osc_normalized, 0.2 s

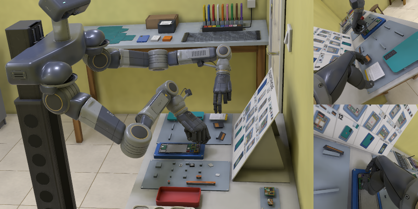R 522 -20 25, 2 -1 -100, 89 -46 2, 4, tips 17 34 106, 18 62 108, 6 43 75, -10 40 66, -21 39 59. L 591 259 58, 0 -3 -100, 5 100 -3, 65, tips 15 -7 124, 24 -87 126, 6 -87 125, -10 -41 66, -22 -39 60. Base. Camera 700 -1602 895, -18 90 -40, 98 17 -8

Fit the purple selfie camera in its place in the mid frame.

[0.001, -0.003, -0.041, 0.000, 0.000, 0.000, 0.92, 0.000, 0.000, 0.000, 0.000, 0.000, 0.000, 0.000, 0.000, 0.000, 0.000, 0.000, 0.000, 0.000, 0.000, 0.000, 0.000, 0.000, 0.000, 0.000, 0.000, 0.000, -0.37, 0.000, 0.000, 0.000, 0.000, 0.000, 0.000, 0.000, 0.000, 0.000, 0.000, 0.000, 0.000, 0.000, 0.000, 0.000, 0.000, 0.000, 0.000]
